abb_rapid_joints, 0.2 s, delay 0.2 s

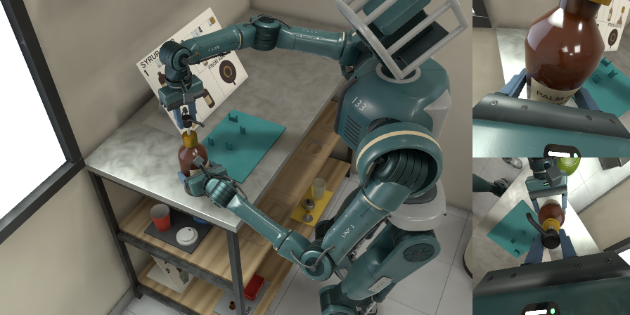R joints 102 6 -86 53 -83 102 -79, 563 -40 266, -1 0 -100, 80 60 -1, 30. L joints 29 13 -35 89 -121 43 -33, 562 -38 78, 50 -79 -35, -85 -53 0, 85. Torso joints 420. Base. Camera 311 1024 1140, 8 -72 -69, -100 -5 -7
T_ROB_R: MoveAbsJ [102.3,6.3,-86.1,53.1,-83.1,101.9,-79.1], vmax, fine, tool0;
T_ROB_R: g_MoveTo 30.4;
T_ROB_L: MoveAbsJ [29.0,12.8,-34.7,89.0,-120.7,42.8,-33.3], vmax, fine, tool0;
T_ROB_L: g_MoveTo 85.0;
Set_torso [420.0];
Set_base [0.0,0.0,0.0];

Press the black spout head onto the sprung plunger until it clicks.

T_ROB_R: MoveAbsJ [103.3,5.7,-86.0,52.2,-83.0,102.9,-78.9], vmax, fine, tool0;
T_ROB_R: g_MoveTo 0.0;
T_ROB_L: MoveAbsJ [28.9,12.9,-34.7,89.0,-120.9,42.8,-33.3], vmax, fine, tool0;
T_ROB_L: g_MoveTo 75.1;
Set_base [-0.2,-0.1,0.0];
